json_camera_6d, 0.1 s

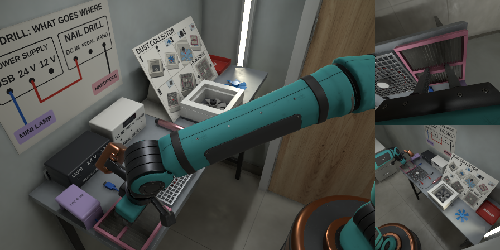R -134 223 657, -27 65 72, -48 55 -68, 37. Camera 621, -1 -78 -63
{"arm": {"position": [-0.134, 0.223, 0.657], "rotation": [0.835, 0.526, -0.161, -0.480, 0.554, -0.680], "gripper": 0.037}}

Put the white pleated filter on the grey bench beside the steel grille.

{"arm": {"position": [-0.134, 0.223, 0.658], "rotation": [0.835, 0.525, -0.162, -0.480, 0.553, -0.680], "gripper": 0.051}}
